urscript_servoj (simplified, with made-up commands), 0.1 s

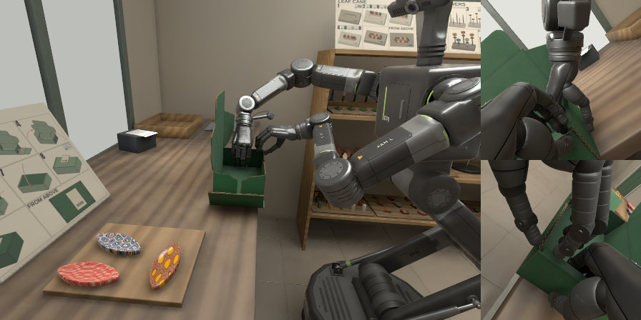R joints 105 26 -126 71 -29 47 101, 549 -94 801, 0 0 -100, -4 100 0, 5, tips 17 38 123, 20 57 125, 4 58 125, -12 58 122, -27 57 109. L joints 58 6 -79 110 -15 -95 74, 486 -85 861, 53 -5 -85, -84 6 -53, 15, tips 15 -33 124, 20 -63 125, 4 -63 125, -13 -61 122, -27 -62 110. Torso joints 218. Base. Camera 506 849 1167, 6 -93 -35, -100 -8 4
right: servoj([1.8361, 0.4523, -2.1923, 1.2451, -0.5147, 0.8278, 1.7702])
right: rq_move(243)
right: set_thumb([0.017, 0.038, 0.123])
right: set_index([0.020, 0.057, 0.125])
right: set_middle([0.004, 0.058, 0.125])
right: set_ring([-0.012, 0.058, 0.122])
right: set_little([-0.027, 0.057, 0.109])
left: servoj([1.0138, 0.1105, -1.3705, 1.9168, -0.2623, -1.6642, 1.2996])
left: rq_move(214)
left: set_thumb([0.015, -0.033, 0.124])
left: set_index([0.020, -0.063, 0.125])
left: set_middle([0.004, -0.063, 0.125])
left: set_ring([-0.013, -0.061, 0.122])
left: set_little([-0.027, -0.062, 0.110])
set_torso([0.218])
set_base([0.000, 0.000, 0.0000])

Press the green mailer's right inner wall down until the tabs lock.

right: servoj([1.8330, 0.4496, -2.1925, 1.2411, -0.5144, 0.8288, 1.7695])
right: rq_move(255)
right: set_thumb([0.018, 0.053, 0.117])
right: set_index([0.020, 0.048, 0.122])
right: set_middle([0.004, 0.056, 0.124])
right: set_ring([-0.013, 0.056, 0.121])
left: servoj([1.0053, 0.1181, -1.3865, 1.8813, -0.2463, -1.6375, 1.3149])
left: rq_move(204)
left: set_thumb([0.015, -0.029, 0.125])
left: set_index([0.021, -0.063, 0.126])
left: set_middle([0.004, -0.063, 0.126])
left: set_ring([-0.013, -0.064, 0.122])
left: set_little([-0.027, -0.066, 0.110])
set_torso([0.216])
set_base([0.000, 0.000, -0.0001])
